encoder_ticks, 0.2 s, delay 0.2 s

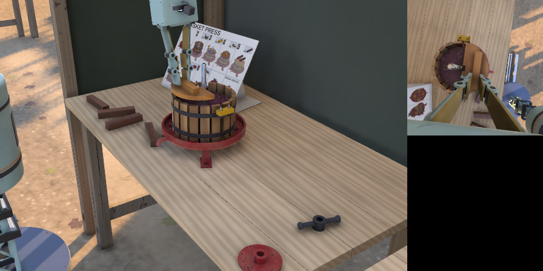R joints 24 29 120 -19 27 -98, 609 -317 1008, 0 -17 -99, -100 -1 0, 21. Torso joints 153. Camera -70 -1513 1531, 47 74 -47, 84 -54 0
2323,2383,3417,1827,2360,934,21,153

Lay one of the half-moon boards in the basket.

2317,2398,3401,1826,2362,941,0,153
